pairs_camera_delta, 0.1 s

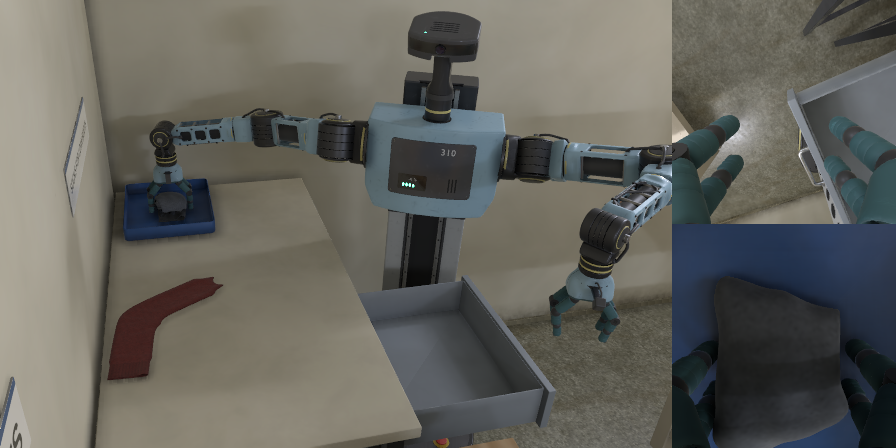R -494 -60 1936, -3 87 49, 97 -10 23, 97, tips 18 -57 131, 19 56 131, -19 56 131, -19 -57 131. L 480 204 1278, -3 87 49, -98 -11 14, 70, tips 18 43 131, 19 -43 131, -19 -43 131, -19 43 131. Base. Camera 1741, 3 -87 -49

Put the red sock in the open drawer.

R: position x=+0 y=+0 z=+0 grip=+9 thumb thumb_x=+0 thumb_y=-4 thumb_z=+0 index index_x=+0 index_y=+5 index_z=+0 middle middle_x=+0 middle_y=+5 middle_z=+0 ring ring_x=+0 ring_y=-4 ring_z=+0 | L: position x=+0 y=+0 z=+0 grip=+1 thumb thumb_x=+0 thumb_y=+0 thumb_z=+0 index index_x=+0 index_y=+0 index_z=+0 middle middle_x=+0 middle_y=+0 middle_z=+0 ring ring_x=+0 ring_y=+0 ring_z=+0 | base forward=+0 left=+0 turn_left=+0.0
